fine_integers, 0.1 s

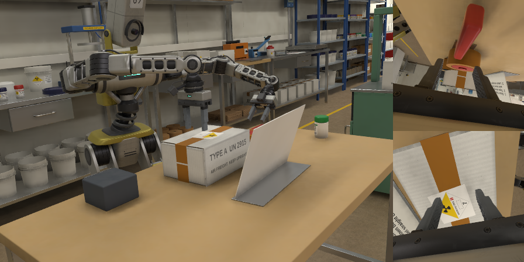R 507 34 163, 0 0 -100, -96 -27 0, 62. L 329 475 84, 22 -73 -64, 96 29 0, 56. Base. Camera 1532 -648 455, -81 54 -24, 57 82 -7
50690,3388,16278,25049,-18945,54,6171,32882,47523,8384,14046,18938,-6560,5587,0,0,0

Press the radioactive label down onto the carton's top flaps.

50692,3384,16945,25039,-18943,49,6171,32881,47522,8378,14047,18939,-6560,5587,5,5,1
